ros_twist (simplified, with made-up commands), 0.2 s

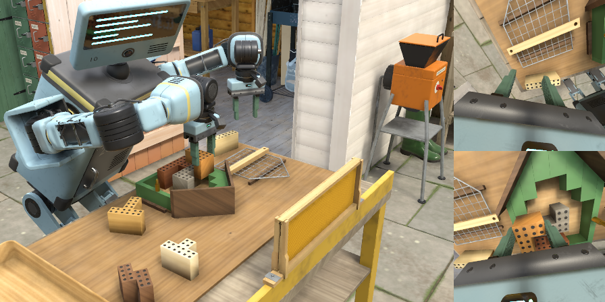R 431 -20 113, -1 0 -100, -21 -98 0, 58. L 451 232 161, 0 0 -100, -72 -69 0, 53. Base. Camera 1091 -1177 754, -41 81 -42, 90 45 -1

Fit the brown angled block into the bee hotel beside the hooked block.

right_twist: {linear: {x: -0.001, y: 0.002, z: -0.024}, angular: {x: 0.00, y: 0.00, z: 0.00}}
right_gripper: {position: 0.047}
left_twist: {linear: {x: 0.000, y: 0.000, z: 0.000}, angular: {x: 0.00, y: 0.00, z: 0.00}}
left_gripper: {position: 0.053}
cmd_vel: {linear: {x: 0.000, y: 0.000}, angular: {z: 0.00}}
